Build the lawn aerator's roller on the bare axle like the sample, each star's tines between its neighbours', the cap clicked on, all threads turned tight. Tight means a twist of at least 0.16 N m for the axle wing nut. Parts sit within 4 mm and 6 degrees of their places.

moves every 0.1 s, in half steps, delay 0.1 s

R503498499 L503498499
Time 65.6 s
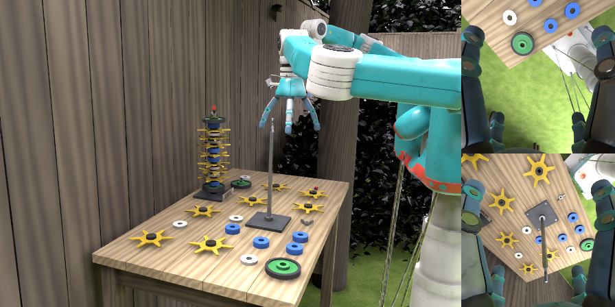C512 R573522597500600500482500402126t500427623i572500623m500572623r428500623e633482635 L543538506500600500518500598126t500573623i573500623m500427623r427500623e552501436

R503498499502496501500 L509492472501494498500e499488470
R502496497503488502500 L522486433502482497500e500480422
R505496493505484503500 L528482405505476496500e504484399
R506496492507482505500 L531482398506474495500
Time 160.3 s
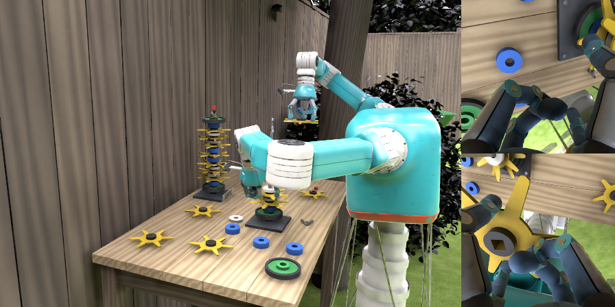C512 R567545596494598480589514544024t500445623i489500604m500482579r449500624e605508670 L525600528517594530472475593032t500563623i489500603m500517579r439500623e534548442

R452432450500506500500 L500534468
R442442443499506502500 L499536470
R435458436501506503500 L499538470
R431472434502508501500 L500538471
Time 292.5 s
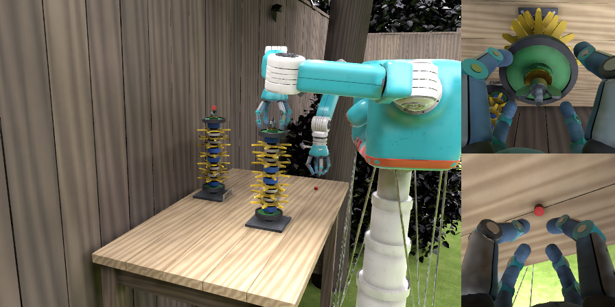C512 R600614661500600500600500504029t500479623i521500623m500521623r479500623e630506700 L539546566500600500539500408088t500554623i544500625m500453624r451500624e537503494

Li508500499r495500499
Li507500499
hold
hold
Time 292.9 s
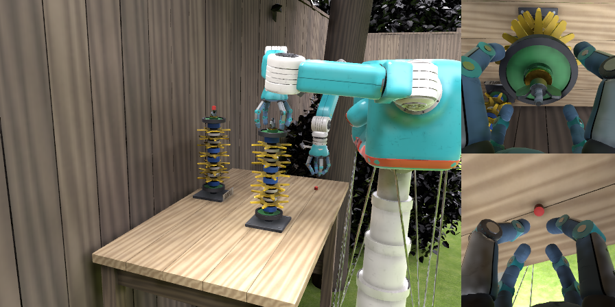C512 R600614661500600500600500504029t500479623i521500623m500521623r479500623e630506700 L539546566500600500539500408095t500554623i553500624m500446624r446500623e537503494

L518494474500488500500
L535490452500474500500
L548492462502470501500
L556496485500470500500
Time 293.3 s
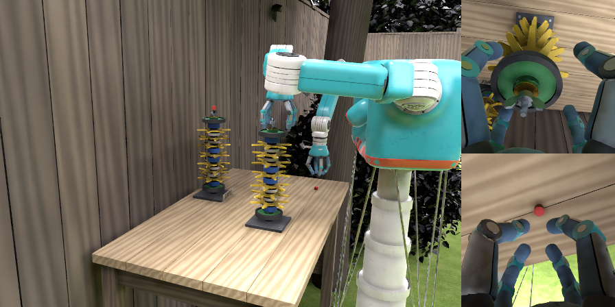C512 R600614661500600500600500504029t500479623i521500623m500521623r479500623e630506700 L543545559500600500550500413095t500554623i554500623m500446624r446500623e536503489

L551498486498470499500
L535498473500470500500m500504500
L512498465500470500500m500506500
L493498468500470500500m500509501
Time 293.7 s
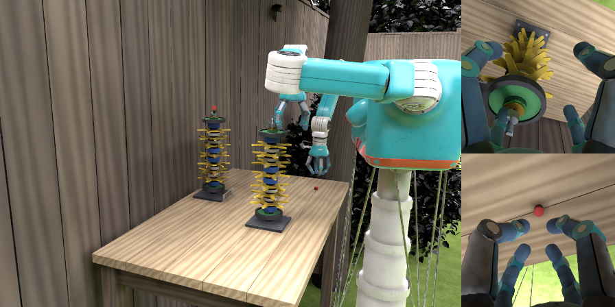C512 R600614661500600500600500504029t500479623i521500623m500521623r479500623e630506700 L552545555500600500568501427100t500554623i554500623m500441623r446500623e536503486

L475498488500470500500m500511501
L464498507500468500500m500510501
L465500530500468500500m500504500
L480500547498468499500m500496500
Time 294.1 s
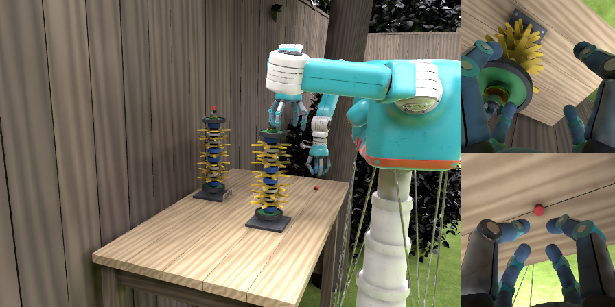C512 R600614661500600500600500504029t500479623i521500623m500521623r479500623e630506700 L547545554500600501583501444087t500554623i554500623m500454624r446500623e536502483

L501502556498468499500m500489499
L521500558500470500500m500489500
L542498548502472501500m500489499
L551498528502472501500m500489498
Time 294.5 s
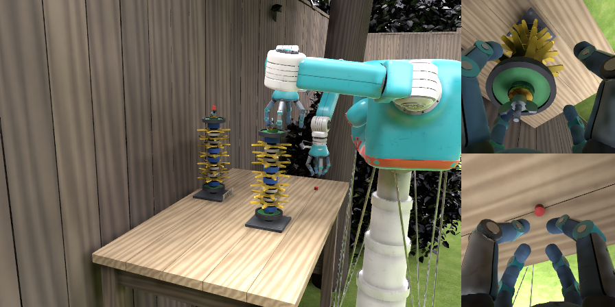C512 R600614661500600500600500504029t500479623i521500623m500521623r479500623e630506700 L548545565500600500594500466096t500554623i554500623m500445623r446500623e537501493

L546498500500472500500m500494498
L534496482501472498500m500502500
L514496473500470500500m500510502
L490498464497468501500
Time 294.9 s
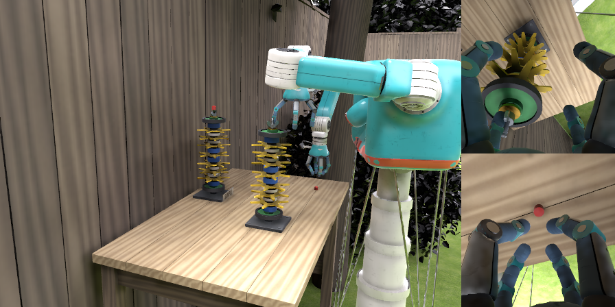C512 R600614662500600500600500504029t500479623i521500623m500521623r479500623e630506700 L557545566500600501599500486107t500554623i554500623m500434621r446500623e537501496

L465500469498464499500m500502501
L455500496500466500500
R501500503 L454500524500466500500
L463500543500468500500
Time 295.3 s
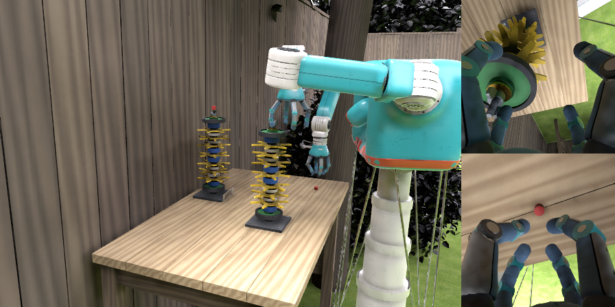C512 R600614661500600500600500504029t500479623i521500623m500521623r479500623e630506700 L550545563500600500599500510097t500554623i554500623m500444623r446500623e537500492

L484498555500470500500m500498499
L504498558500470500500m500501500
L525498549502470501500m500504500
L536498532502472501500m500505501
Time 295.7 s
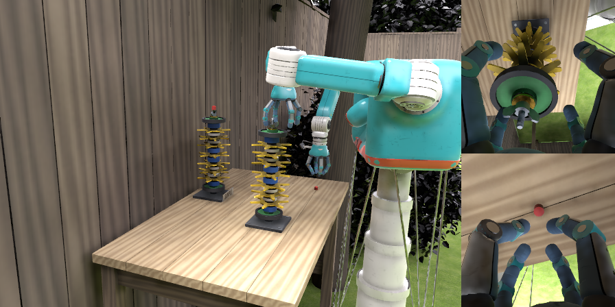C512 R600614662500600500600500504029t500479623i521500623m500521623r479500623e630506700 L548545574500600500594500534100t500554623i554500623m500441623r446500623e538500502

L537498506500472500500
L532496488500470500500m500506501
L515498471500470500500
L494498462500470500500
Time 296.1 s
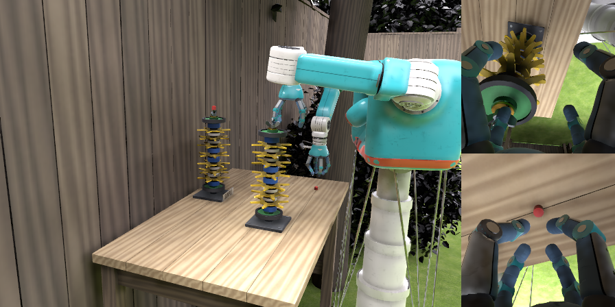C512 R600614662500600500600500504029t500479623i521500623m500521623r479500623e630506700 L554545575500600500584500554098t500554623i554500623m500443623r446500623e539499505

L469498471500468500500m500502500
L451500486500468500500
L446500509498468499500
L449500528500470500500
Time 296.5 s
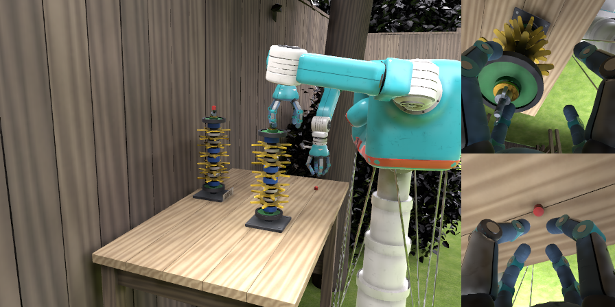C512 R600614662500600500600500504029t500479623i521500623m500521623r479500623e630506700 L547545571500600500569500572091t500554623i554500623m500450624r446500623e538499500

L467498545500472500500
L487498554500472500500
L509498547502470501500
L526498532501470503500m500504501
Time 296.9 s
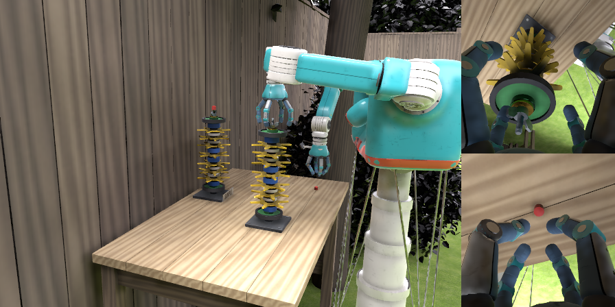C512 R600614662500600500600500504029t500479623i521500623m500521623r479500623e630506700 L541546581501600500551500586097t500554623i554500623m500444623r446500623e540498508

L532496510499472502500m500506501
L530496489500472500500
L517498468501470498500
L502494458500468500500m500502500
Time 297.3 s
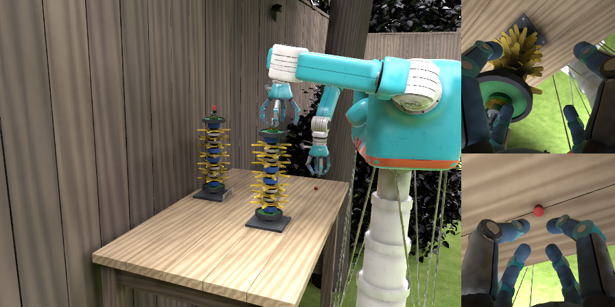C512 R600614662500600500600500504029t500479623i521500623m500521623r479500623e630506700 L546546582500600500530500595092t500554623i554500623m500449624r446500623e541497511

L495466468500468500500
L494442477500470500500
L473454455500470500500
L452484428500472500500
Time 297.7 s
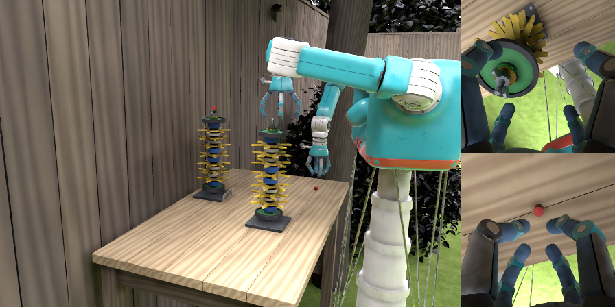C512 R600614662500600500600500504029t500479623i521500623m500521623r479500623e630506700 L545538575500600500507500600091t500554623i554500623m500450624r446500623e540493504

L462498445500482500500
L486498481
hold
L503498502
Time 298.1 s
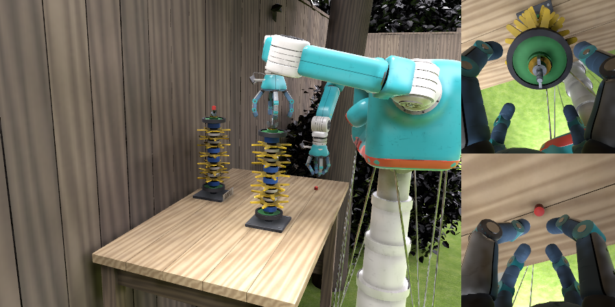C512 R600614662500600500600500504029t500479623i521500623m500521623r479500623e630506700 L538537566500600500496500600091t500554623i554500623m500450624r446500623e538493494

hold
hold
L502500501t500495500i495500500m500504500r504500500
L503504499
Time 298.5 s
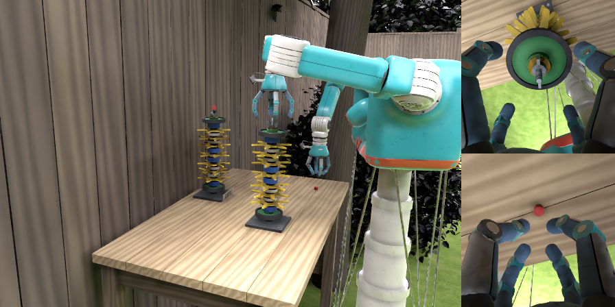C512 R600614662500600500600500504029t500479623i521500623m500521623r479500623e630506700 L538538566500600500496500600091t500554623i554500623m500450624r446500623e538493494

L501506498500498500500t500495500m500504499r504500500
L500506500t500497500i495500500m500504500r505500500
L502506501500498500500t500498500i495500500m500504500
L503508499t500498500i495500500m500505500r505500500
